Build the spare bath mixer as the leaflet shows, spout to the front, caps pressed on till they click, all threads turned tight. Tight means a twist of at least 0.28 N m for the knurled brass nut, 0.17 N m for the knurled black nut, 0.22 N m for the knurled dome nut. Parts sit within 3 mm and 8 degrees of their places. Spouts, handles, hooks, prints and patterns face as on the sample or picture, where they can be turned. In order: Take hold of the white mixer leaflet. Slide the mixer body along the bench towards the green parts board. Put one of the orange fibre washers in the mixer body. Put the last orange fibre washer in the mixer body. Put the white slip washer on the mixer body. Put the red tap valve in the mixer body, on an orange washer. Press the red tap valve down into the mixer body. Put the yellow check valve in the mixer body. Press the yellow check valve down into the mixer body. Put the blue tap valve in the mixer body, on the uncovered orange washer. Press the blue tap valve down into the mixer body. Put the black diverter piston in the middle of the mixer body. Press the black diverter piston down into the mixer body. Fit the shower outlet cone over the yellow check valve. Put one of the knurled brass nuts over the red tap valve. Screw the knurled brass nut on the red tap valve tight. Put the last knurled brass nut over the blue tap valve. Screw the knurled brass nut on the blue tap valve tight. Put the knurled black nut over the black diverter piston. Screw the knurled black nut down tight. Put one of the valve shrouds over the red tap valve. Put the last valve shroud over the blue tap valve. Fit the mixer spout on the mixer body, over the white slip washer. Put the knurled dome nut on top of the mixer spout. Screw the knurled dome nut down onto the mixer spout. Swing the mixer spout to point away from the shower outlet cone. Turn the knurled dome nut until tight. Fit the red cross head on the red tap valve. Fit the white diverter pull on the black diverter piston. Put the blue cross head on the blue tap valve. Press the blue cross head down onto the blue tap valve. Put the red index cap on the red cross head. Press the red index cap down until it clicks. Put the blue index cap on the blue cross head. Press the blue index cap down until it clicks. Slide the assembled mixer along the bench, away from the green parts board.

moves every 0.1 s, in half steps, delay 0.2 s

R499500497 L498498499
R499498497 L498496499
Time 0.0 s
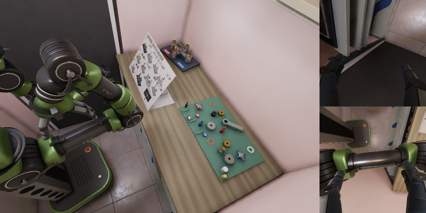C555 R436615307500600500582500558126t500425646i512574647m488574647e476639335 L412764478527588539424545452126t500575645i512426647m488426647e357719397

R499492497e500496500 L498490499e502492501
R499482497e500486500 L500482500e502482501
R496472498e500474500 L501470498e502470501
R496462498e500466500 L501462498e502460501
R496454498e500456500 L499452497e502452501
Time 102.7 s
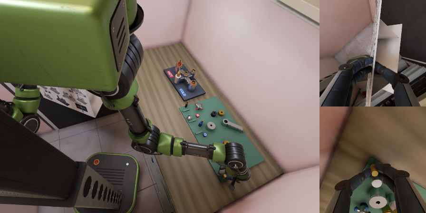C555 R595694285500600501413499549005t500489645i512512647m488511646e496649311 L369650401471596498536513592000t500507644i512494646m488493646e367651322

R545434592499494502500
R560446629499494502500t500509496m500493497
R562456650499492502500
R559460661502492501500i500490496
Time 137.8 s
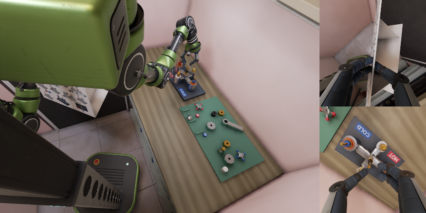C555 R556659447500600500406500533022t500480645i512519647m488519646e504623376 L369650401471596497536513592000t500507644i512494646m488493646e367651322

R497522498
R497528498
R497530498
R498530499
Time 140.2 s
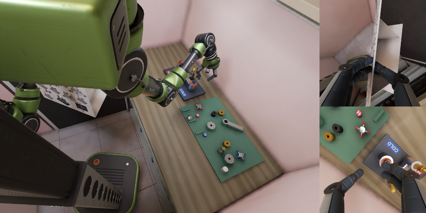C555 R581662416500600500405500531040t500471646i512528647m488527647e512633358 L369650401471596497536513592000t500507644i512494646m488493646e367651322

R557514363
R549516363500498500500
R543518361
R537520359501496498500
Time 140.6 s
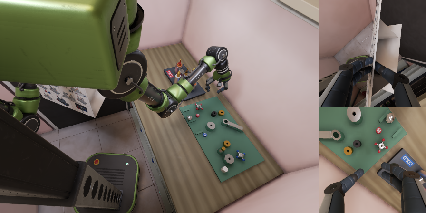C555 R592664394500600500404500530039t500471646i512528647m488527647e513638346 L369650401471596497536513592000t500507644i512494646m488493646e367651322

R531522357
R524524354
R516526354498498499500
R511528355498498499500
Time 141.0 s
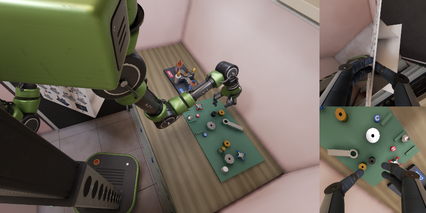C555 R600669368500600501404500528039t500471646i512528647m488527647e511643332 L369650401471596497536513592000t500507644i512494646m488493646e367651322

R505530356
R497532357500498500500
R490534357500496500500
R485534366
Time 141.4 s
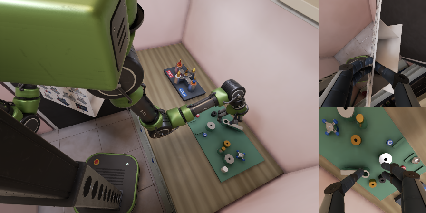C555 R602673347501600500404500527039t500471646i512528647m488527647e507645325 L369650401471596497536513592000t500507644i512494646m488493646e367651322

R484532382
R486530411
R488528445
R493524473
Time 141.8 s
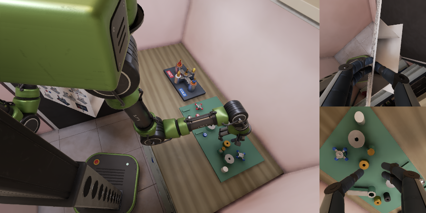C555 R600679325500600501403500525039t500471646i512528647m488527647e501648318 L369650401471596498536513592000t500507644i512494646m488493646e367651322

hold
hold
hold
hold
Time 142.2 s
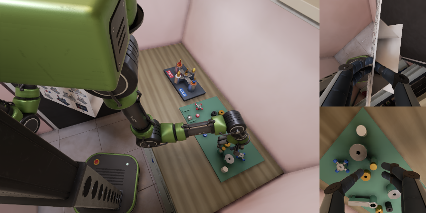C555 R599683318500600500403500525039t500471646i512528647m488527647e498649317 L369650401471596497536513592000t500507644i512494646m488493646e367651322

R496510495500498500500
R496522492
R496538492
R496546495
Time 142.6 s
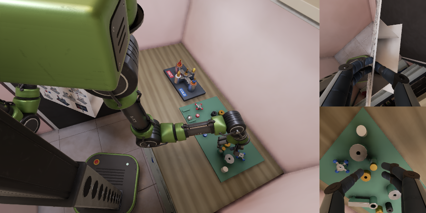C555 R599683318500600500403500525039t500471646i512528647m488527647e498649317 L369650401471596497536513592000t500507644i512494646m488493646e367651322

R497550498
R497550498
R498542499
R498534499
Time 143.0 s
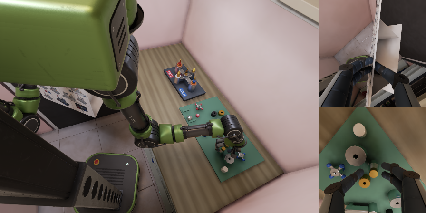C555 R599692317500600500403500524039t500471646i512528647m488527647e496649316 L369650401471596497536513592000t500507644i512494646m488493646e367651322

R500520497
hold
hold
Rt500504500i500495500m500496500
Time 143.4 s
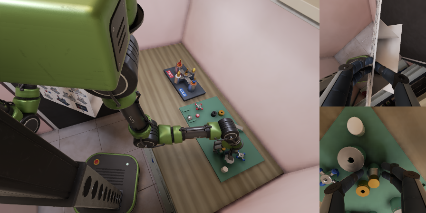C555 R599697317500600500403500524039t500471646i512528647m488527647e496649316 L369650401471596497536513592000t500507644i512494646m488493646e367651322

Rt500505500m500495500
Rt500505500i500495500m500495500
Rt500505500i500495500m500495500
Rt500505500i500495500m500495500
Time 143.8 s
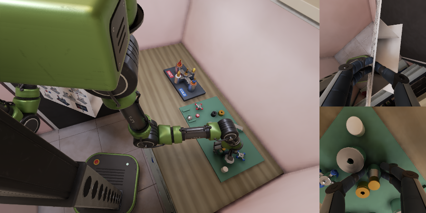C555 R599697317500600500403500524033t500474646i512524647m488525647e496649316 L369650401471596497536513592000t500507644i512494646m488493646e367651322

Rt500505500i500495500m500498500
R498498499t500500499i500495500m500501500
Rt500499500i500495500
Rt500507498i500496498m500494498
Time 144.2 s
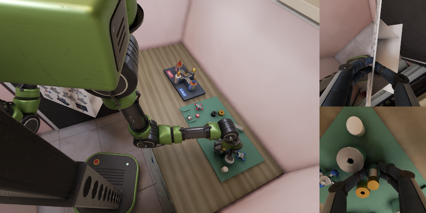C555 R599697317500600500403500524025t500479646i512518647m488522647e496649316 L369650401471596497536513592000t500507644i512494646m488493646e367651322

Rt500517494i500491496m500488496
hold
Rt500516494i500490497m500486496
Rt500518493i500488496m500483495
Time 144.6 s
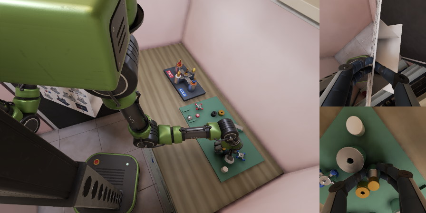C555 R599697317500600500403500524021t500480645i512516646m488521646e496649316 L369650401471596497536513592000t500507644i512494646m488493646e367651322

Rt500519492i500487495m500482494
hold
hold
R498468499t500518493
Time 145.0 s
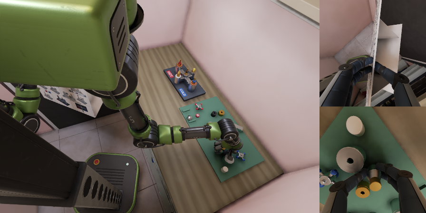C555 R599697317500600500403500524020t500482644i512515646m488522647e496649316 L369650401471596497536513592000t500507644i512494646m488493646e367651322

R500440503
R510420534500498500500
R520422571
R530432613500496503500t500520491i500485494m500479492
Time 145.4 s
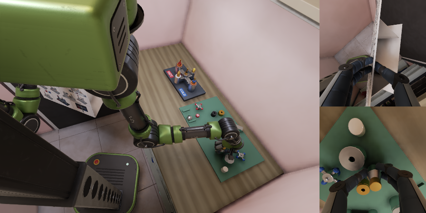C555 R599692318500600500403500524020t500482644i512515646m488522647e497649317 L369650401471596497536513592000t500507644i512494646m488493646e367651322

R533442642t500523490i500483493m500477491
R529452659t500525488i500481492m500475490
R521456666502498501500
R512458669502496501500i500482492
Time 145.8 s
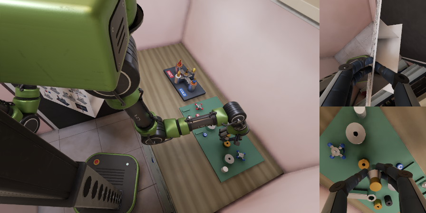C555 R604681336499600500403499523019t500482644i512515646m488522647e507646323 L369650401471596498536513592000t500507644i512494646m488493646e367651322

R502460669
R493464670502496501500
R483468670
R474470669502496501500
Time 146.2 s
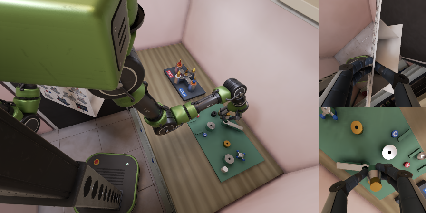C555 R606675365499600500402499521019t500482644i512515646m488522647e515641334 L369650401471596497536513592000t500507644i512494646m488493646e367651322

R466472667
R457474666502496501500
R448478665
R440480662502498501500
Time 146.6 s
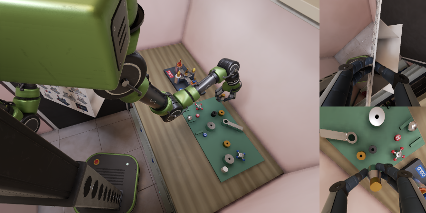C555 R603671390498600500402498519019t500482644i512515646m488522647e518636344 L369650401471596497536513592000t500507644i512494646m488493646e367651322

R433482659502498501500
R425484655502496501500
R417486652
R410488645502496501500t500524489m500474489
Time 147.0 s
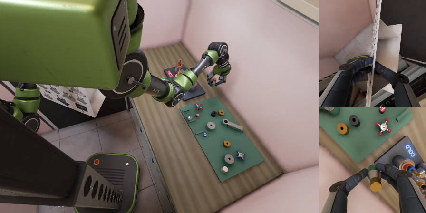C555 R594668417497600500402497518019t500482644i512515646m488522647e519629359 L369650401471596497536513592000t500507644i512494646m488493646e367651322

R410492635
R424502605
R443512575
R468514538
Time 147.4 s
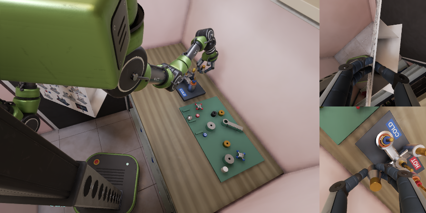C555 R580667442496600501401496516019t500482644i512515646m488522647e516620373 L369650401471596497536513592000t500507644i512494646m488493646e367651322

R484508516
hold
hold
hold
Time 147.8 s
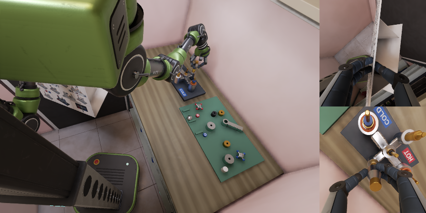C555 R573669452496600501401496516019t500482644i512515646m488522647e514615379 L369650401471596497536513592000t500507644i512494646m488493646e367651322

hold
hold
hold
hold
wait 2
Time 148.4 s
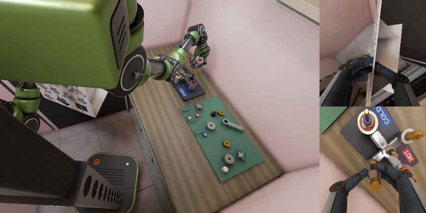C555 R573669452496600501401496516019t500482644i512515646m488522647e514615379 L369650401471596497536513592000t500507644i512494646m488493646e367651322

R498504496500500503500
R499514494502500504500
R499520494
R498524496
R498522496
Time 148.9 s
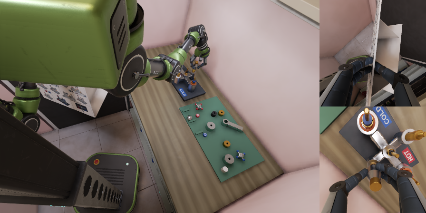C555 R573671452495600501401495516019t500482644i512515646m488522647e514615379 L369650401471596497536513592000t500507644i512494646m488493646e367651322

R497522498
R497514498
hold
hold
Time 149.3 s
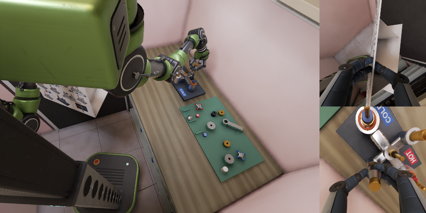C555 R573674452495600502401494516019t500482644i512514646m488521646e515615379 L369650401471596498536513592000t500507644i512494646m488493646e367651322

hold
R498494496
R498482496
R500470497
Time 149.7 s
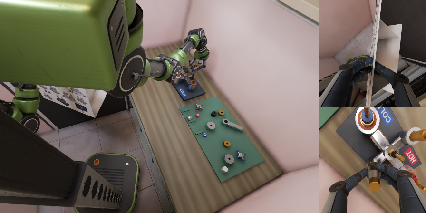C555 R573674452494600502401494516019t500482644i512514645m488521646e515615379 L369650401471596498536513592000t500507644i512494646m488493646e367651322

R500460497
R498466496
hold
hold
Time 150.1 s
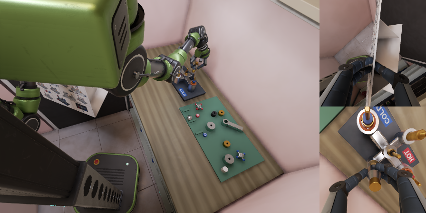C555 R573670452494600502401494516019t500482644i512514645m488521646e515615379 L369650401471596497536513592000t500507644i512494646m488493646e367651322

hold
Rt500524490m500474489
hold
hold
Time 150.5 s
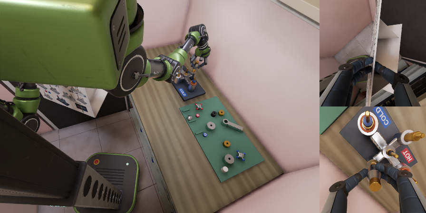C555 R573669452494600502401494516019t500482644i512514645m488521646e515615379 L369650401471596497536513592000t500507644i512494646m488493646e367651322

hold
hold
hold
hold
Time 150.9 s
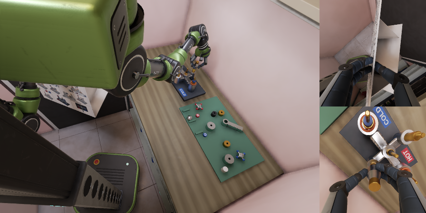C555 R573669452494600502401494516019t500482645i512514645m488521646e515615379 L369650401471596497536513592000t500507644i512494646m488493646e367651322

R497504498500500497500
R494512498
R494522498
R494526498500498497500
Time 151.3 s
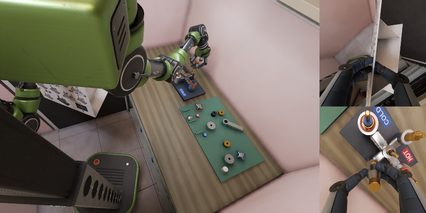C555 R573670452495600502401495516019t500482645i512514645m488521646e514616379 L369650401471596497536513592000t500507644i512494646m488493646e367651322

R497526498
R497522498
R500514497
hold
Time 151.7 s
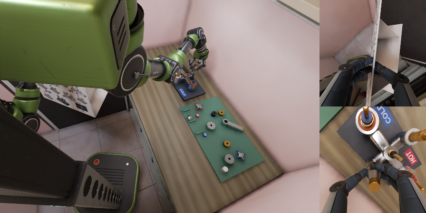C555 R573674452496600501401496515019t500482645i512514645m488521646e514616379 L369650401471596497536513592000t500507644i512494646m488493646e367651322

hold
hold
R497496498
hold
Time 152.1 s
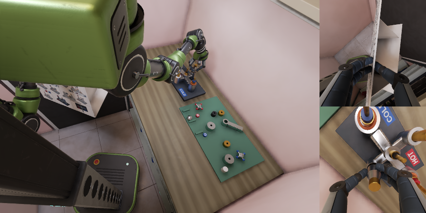C555 R573676452496600501401496515019t500482645i512514645m488521646e514616379 L369650401471596497536513592000t500507644i512494646m488493646e367651322

hold
R495494496i500484493m500474488
hold
hold
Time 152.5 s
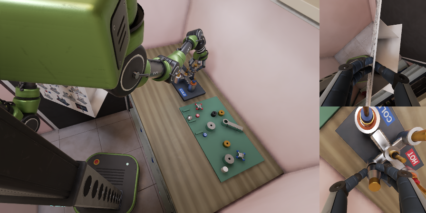C555 R573676452496600501401496515019t500482645i512514645m488521646e514616379 L369650401471596497536513592000t500507644i512494646m488493646e367651322

hold
hold
R498504496t500526488i500483493m500473488
R498510496m500473487
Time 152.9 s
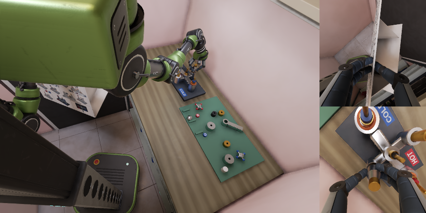C555 R572675452496600501401496515019t500481645i512514645m488521646e513616378 L369650401471596497536513592000t500507644i512494646m488493646e367651322

R500516497
R500516497
R500516497
R498518496
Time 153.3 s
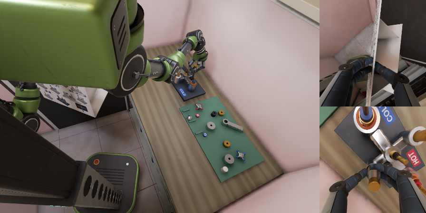C555 R573677452496600501401496515019t500481645i512513645m488521646e514616379 L369650401471596497536513592000t500507644i512494646m488493646e367651322

R498520496
hold
hold
hold
